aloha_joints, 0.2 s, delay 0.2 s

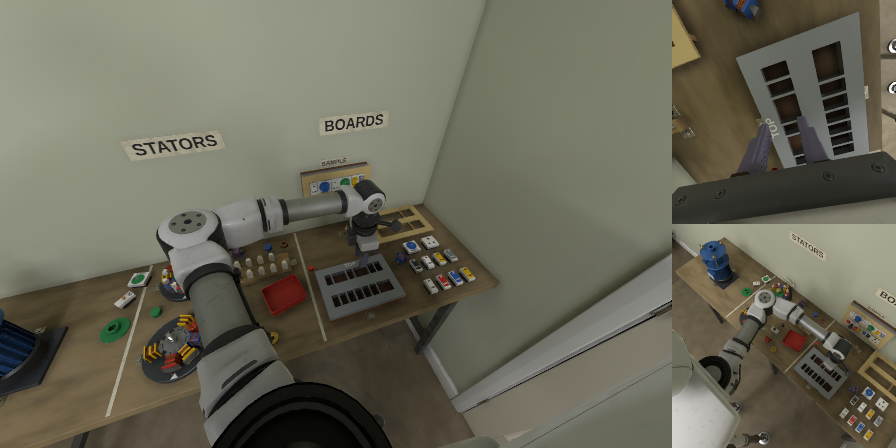R joints -24 94 95 109 88 84 10, 651 -237 87, 0 1 -100, -100 9 1, 34. Torso joints 625. Base. Camera 249 -26 642, 69 -23 -68, -32 -95 0
[-0.417, 1.643, 1.662, 1.899, 1.529, 1.473, 0.181, 0.31, 0.625, 0.000, 0.000, 0.000]

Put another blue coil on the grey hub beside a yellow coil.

[-0.114, 1.614, 1.667, 1.641, 1.538, 1.478, 0.789, 0.31, 0.625, 0.000, 0.000, 0.000]
